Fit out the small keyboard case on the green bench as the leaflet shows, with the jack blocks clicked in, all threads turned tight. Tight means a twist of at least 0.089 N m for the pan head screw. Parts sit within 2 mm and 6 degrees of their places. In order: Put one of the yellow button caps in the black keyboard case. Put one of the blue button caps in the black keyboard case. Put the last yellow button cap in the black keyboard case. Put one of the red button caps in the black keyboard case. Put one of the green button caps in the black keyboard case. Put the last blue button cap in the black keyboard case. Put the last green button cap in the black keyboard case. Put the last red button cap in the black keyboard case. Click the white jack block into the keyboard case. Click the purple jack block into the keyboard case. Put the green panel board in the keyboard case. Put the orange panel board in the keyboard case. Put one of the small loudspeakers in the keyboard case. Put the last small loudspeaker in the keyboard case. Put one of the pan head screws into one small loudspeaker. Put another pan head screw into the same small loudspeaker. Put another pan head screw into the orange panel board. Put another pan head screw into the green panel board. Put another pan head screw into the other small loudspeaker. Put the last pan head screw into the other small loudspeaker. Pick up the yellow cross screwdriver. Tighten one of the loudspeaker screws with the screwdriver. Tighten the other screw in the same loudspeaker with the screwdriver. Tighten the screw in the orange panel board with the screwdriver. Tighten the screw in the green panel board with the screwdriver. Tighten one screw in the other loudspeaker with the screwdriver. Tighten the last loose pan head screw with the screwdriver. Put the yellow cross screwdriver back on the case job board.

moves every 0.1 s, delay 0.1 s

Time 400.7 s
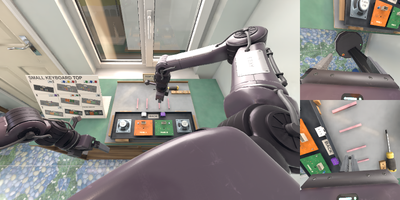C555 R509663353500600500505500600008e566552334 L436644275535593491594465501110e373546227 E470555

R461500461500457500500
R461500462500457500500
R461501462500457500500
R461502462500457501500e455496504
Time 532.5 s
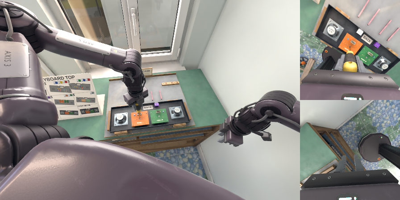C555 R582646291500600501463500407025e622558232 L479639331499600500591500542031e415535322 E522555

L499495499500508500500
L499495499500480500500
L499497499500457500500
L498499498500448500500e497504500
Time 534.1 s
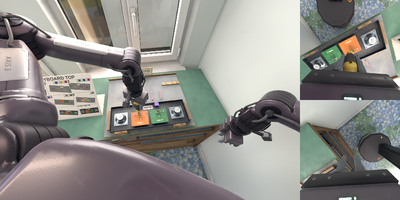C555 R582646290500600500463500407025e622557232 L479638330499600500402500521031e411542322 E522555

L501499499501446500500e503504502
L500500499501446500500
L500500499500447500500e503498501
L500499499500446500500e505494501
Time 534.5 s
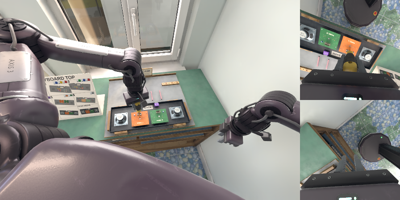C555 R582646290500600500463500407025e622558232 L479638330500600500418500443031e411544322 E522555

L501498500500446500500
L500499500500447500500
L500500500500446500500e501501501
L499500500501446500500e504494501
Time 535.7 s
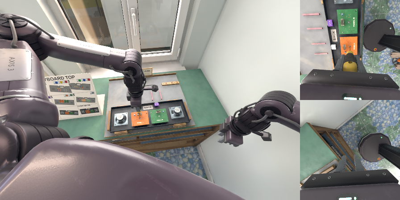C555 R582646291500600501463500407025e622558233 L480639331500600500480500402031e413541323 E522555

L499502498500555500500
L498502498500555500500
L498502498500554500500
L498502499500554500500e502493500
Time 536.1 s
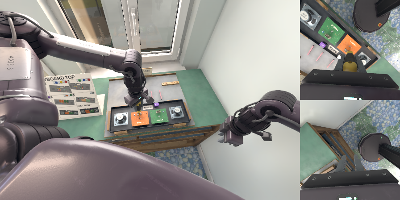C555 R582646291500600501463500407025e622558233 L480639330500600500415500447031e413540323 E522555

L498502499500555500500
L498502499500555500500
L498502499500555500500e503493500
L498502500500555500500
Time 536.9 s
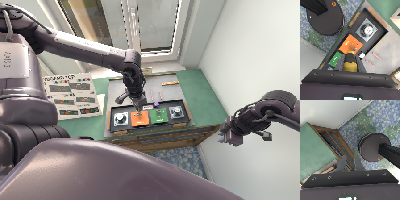C555 R582646291500600501463500407025e622557232 L479639331499600500453500588031e414536322 E522555

L499502500500555500500
L499502500500555500500
L499502500500555500500e501501501
L500502500500555500500e500507502
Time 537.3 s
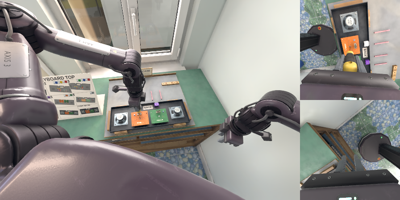C555 R582646291500600501463500407025e622557233 L479640331499600500532500595031e414536322 E522555

L500502500499555500500
L500502500499554500500
L500502499500551499500
L499502498500532499500
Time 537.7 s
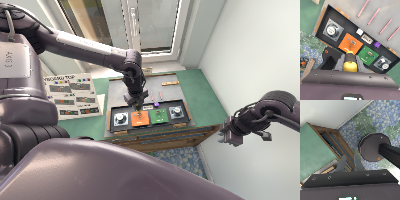C555 R582646291500600501463500407025e622558232 L479640331499600500591501542031e415536323 E522555

L499502499500512500500
hold
L499502499
L499501498
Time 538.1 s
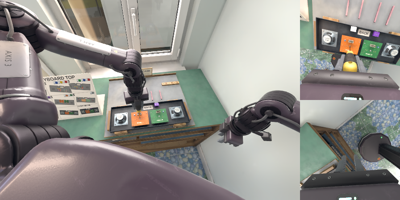C555 R582646291500600501463500407025e622558233 L479640331499600500597501524031e415536323 E522555

L499498498
L499495499500497500500
L499494499500478500500
L499497498500457500500e497502500
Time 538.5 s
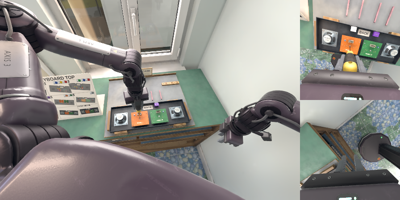C555 R582646290500600500463500407025e622557232 L479639331499600500595501531031e414536322 E522555

L499499498500448499500
L499499499501447500500
L498499498500447500500
L499500498500446500500
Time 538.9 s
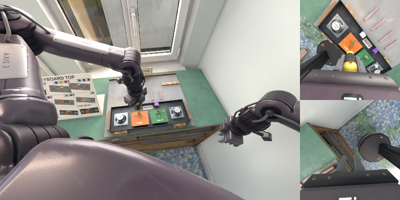C555 R582646290500600501463500407025e622557232 L479638331499600500547500588031e412539322 E522555

L499500498501446500500e500504501
L500499498501447500500
L500499498500447500500
L500499498500446500500
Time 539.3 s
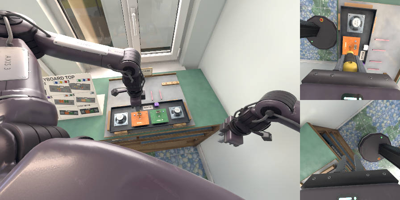C555 R582646290500600501463500407025e622557232 L479638330500600500468500595031e411541322 E522555

L500499499501446500500e500504501
L500500498500446500500
L500499498500446500500
L500499499500446500500e500504501
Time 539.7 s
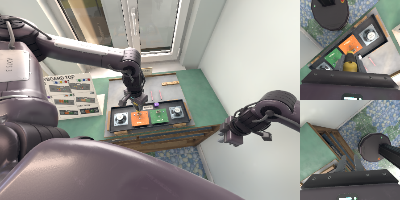C555 R582646290500600500463500407025e622557232 L479638330500600500409500541031e411544322 E522555

L501499499501447500500e505498502
L501499499501447500500e506495502
L501499499500446500500
L500500499500446500500e501503501
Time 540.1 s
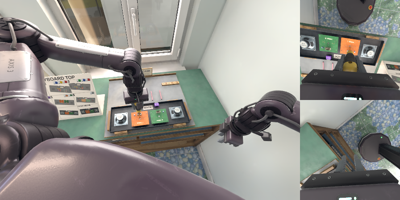C555 R582646290500600500463500407025e622558232 L480639330500600500408500462031e411544322 E522555

L499500499500446500500
L500499500500446500500e503496501
L500499500500446500500
L500499500501447500500e502500501
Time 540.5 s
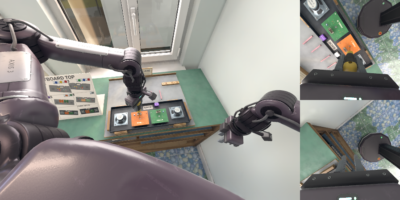C555 R582646290500600500463500407025e622557232 L480638330500600500465500406031e412543322 E522555

L500499500500446500500
L500499500500450500500e501499501
L499503500500469500500
L500506499500493500500e504495502
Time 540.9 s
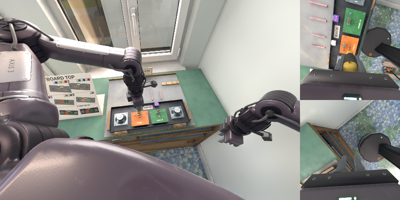C555 R582646290500600500463500407025e622557232 L480638331500600500538500408031e412543322 E522555

L499505498500523500500e507495502
L499503498500546500500e504493501
L499502498500556500500
L499502498500559500500
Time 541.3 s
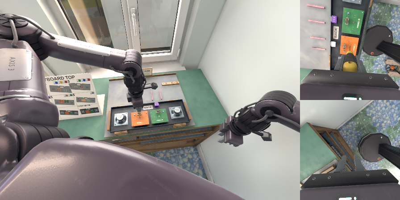C555 R582646291500600501463500407025e622558233 L480640331500600500498500400031e413541323 E522555

L499502498500559500500
L498502498500558500500
L498502498500558500500
L498502499500559500500
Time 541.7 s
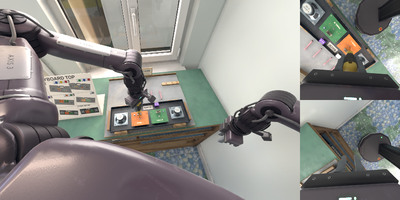C555 R582646291500600501463500407025e622558233 L480640330500600500422500438031e413539323 E522555

L498502499499559500500e505494501
L498502499500558500500
L498502499500559500500e500499500
L498502499500559500500
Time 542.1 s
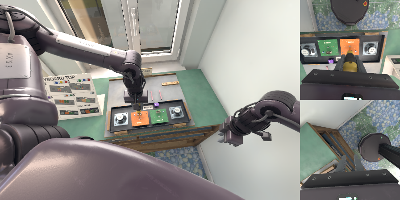C555 R582646291500600501463500407025e622558233 L479640330500600500400500509031e414537323 E522555

L498502500500558500500
L499502500500559500500
L499502500500559500500e501506502
L499502500500558500500
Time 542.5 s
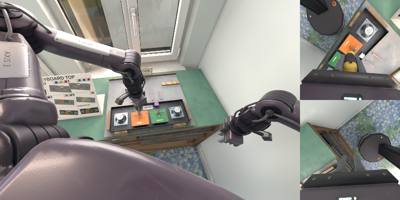C555 R582646291500600501463500407025e622557233 L479640331499600500453499588031e414537323 E522555

L499502500499559500500
L499502500499555500500
L499502499500534500500
L499502499500513500500
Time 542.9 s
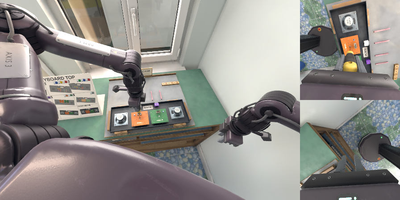C555 R582646291500600501463500407025e622558233 L479640331499600500530500595031e414536323 E522555

hold
hold
L499501499500499500500
L499500498500496500500
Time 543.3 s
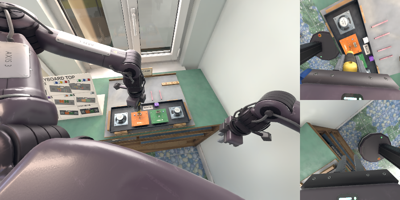C555 R582646291500600501463500407025e622558233 L479640331499600500533500594031e414536323 E522555

L499495498500496500500
L499489499500496500500
L503486499500490500500
L506488499500480500500
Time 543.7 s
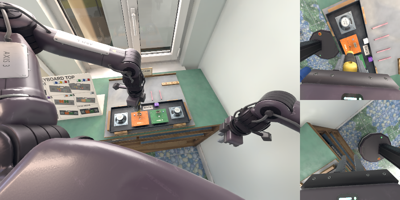C555 R582646290500600500463500407025e622558232 L479637331499600500526500597031e414535322 E522555

L510491500500468500500
L513493501500458500500
L514495501501453500500
L515496501501451500500
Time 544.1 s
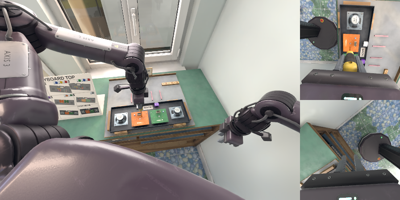C555 R582646291500600500463500407025e622558232 L484634331499600500474500596031e417537324 E522555

L514497501501450500500e514502506
L514497501500450500500e514501505
L515497501500451499500e516497504
L515498501501451500500e517497505
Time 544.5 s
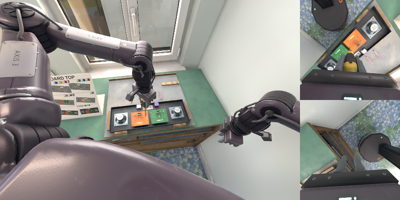C555 R582646290500600500463500407025e622557232 L490633332499600500420500560031e421537325 E522555

L515499501501450500500e517500505
L514500501500450500500e515501504
L514499501500451500500e517497503
L514499501501451500500e516501504
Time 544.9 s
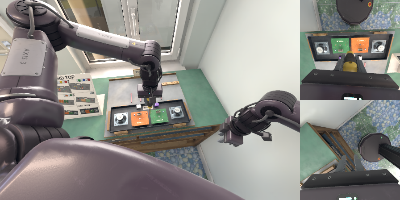C555 R581646290500600500463500407025e622557232 L497632333499600500402499480031e430536327 E522555

L514500501501450500500e515507505
L514501501500450500500e517500503
L514501501500451499500e517497501
L514502501501452500500
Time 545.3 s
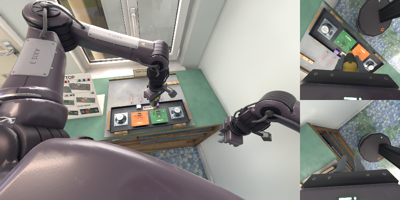C555 R581646290500600500463500407025e622558232 L504633334499600500442500418031e436536328 E522555

L512502501500456500500e515503502
L511503501500461500500e515499501
L509503501501468500500
L506504500500475500500
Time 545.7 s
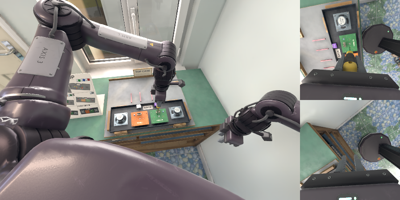C555 R581646290500600501463500407025e622557232 L510634335499600500502500400031e442537329 E522555

L504504499500483499500
L501504499500490499500
L500502499500495500500
L499500500
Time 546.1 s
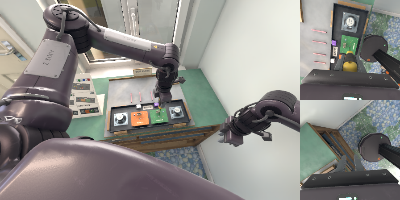C555 R581646290500600501463500407025e622557232 L511636335500600500525500403031e443540330 E522555

hold
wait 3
L498499499
hold
hold
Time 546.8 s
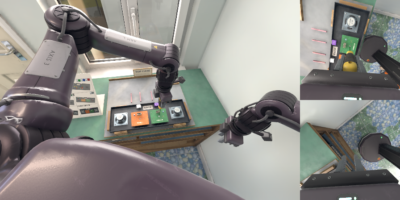C555 R581646290500600501463500407025e622557232 L511636335499600500525500403031e443540330 E522555

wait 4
L499502500
L499504500501501499500
L499505499
L498505499
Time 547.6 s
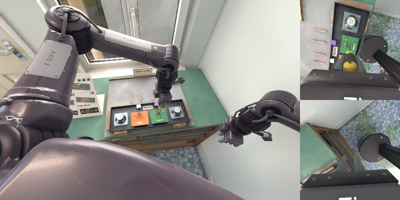C555 R581646290500600501463500407025e622557232 L511638335500600501525501403031e443541330 E522555

L499504499
L499502500
hold
hold
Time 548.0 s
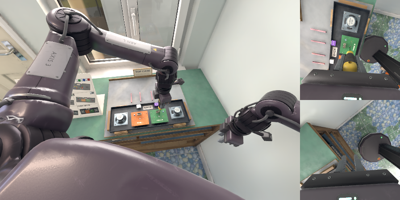C555 R581646291500600501463500407025e622557232 L511639335500600500524500403031e443541330 E522555

L499502500500524500500e505493499
L499502499500549500500
L498502498501557500500
L498502498501558500500
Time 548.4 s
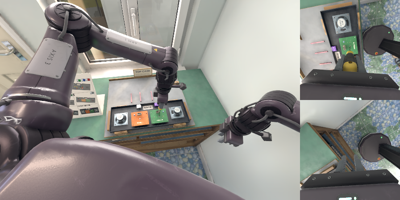C555 R581646291500600501463500407025e622558232 L511639335500600500468500405031e444538330 E522555

L498502499500558500500e507487497
L498502499500558500500
L498502499501559500500
L497502499501559500500
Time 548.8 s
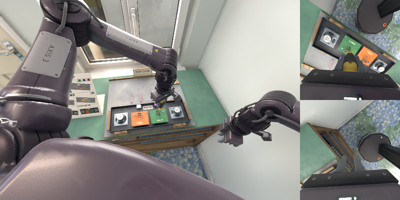C555 R581646291500600501463500407025e622558232 L511639335500600500407500464031e447532328 E522555

L497502500501558500500e504495498
L497502500501558500500
L498502500500559500500e502500500
L498502500500559500500e499505502
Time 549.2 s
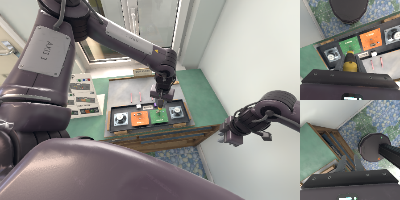C555 R581646291500600501463500407025e622558233 L510639335500600500413500549031e447530327 E522555

L498502501500558500500
L498502501501558500500e501502501
L498502500501558500500
L498502501501558500500e501504501
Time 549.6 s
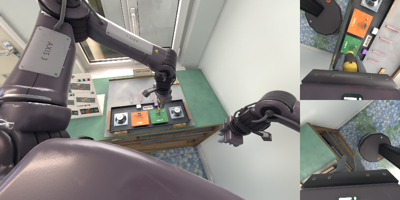C555 R581646291500600501463500407025e622558232 L510639335500600500481500598031e447529327 E522555

L499502501500559500500e500506502
L499502501500559500500e502503501
L499502500500559500500e502503501
L499502500501558500500
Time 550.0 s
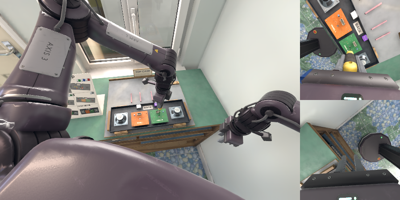C555 R581646291500600501463500407025e622558232 L510639335500600500564500577031e447530327 E522555

L499502500501558500500
L500502500500555500500
L499498500501534500500
L499495499501508500500
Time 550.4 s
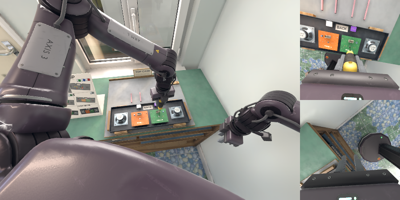C555 R581646291500600501463500407025e622558232 L511639335500600500599500515031e449526326 E522555

L498495499500480500500
L498497499500458500500
L498499499500448500500
L498499499500446499500
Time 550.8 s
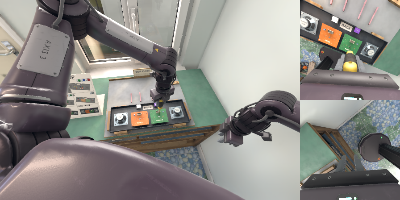C555 R581646290500600501463500407025e622557232 L510638335500600500578500562031e447530327 E522555

L498499499500446499500
L498499498500447500500
L499499498500447500500
L499499498500446500500
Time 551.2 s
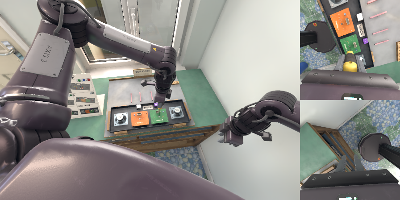C555 R581646290500600501463500407025e622557232 L510638335500600500508500600031e443536329 E522555

L499500498500446500500e501505501
L499500498500446500500
L500499498500447500500
L499499499500447500500
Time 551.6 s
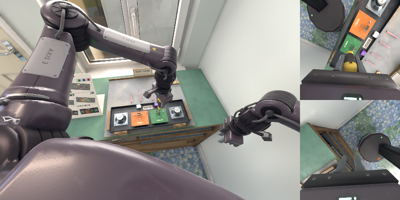C555 R581646290500600501463500407025e622557232 L510638334500600500433500574031e442539330 E522555

L499499499500446500500e499510502
L500499499500446500500e503500500
L500499499501446500500
L500499498501447500500e503500500
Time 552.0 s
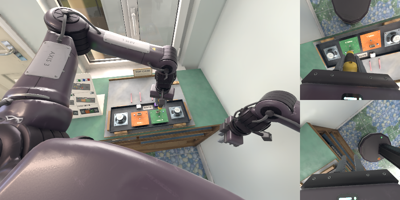C555 R581646290500600500463500407025e622557232 L511638334500600500400500502031e442541330 E522555

L500499499500447500500e504497500
L500499500500446499500e503500500
L500500499500446499500e502500500
L500500500500446500500
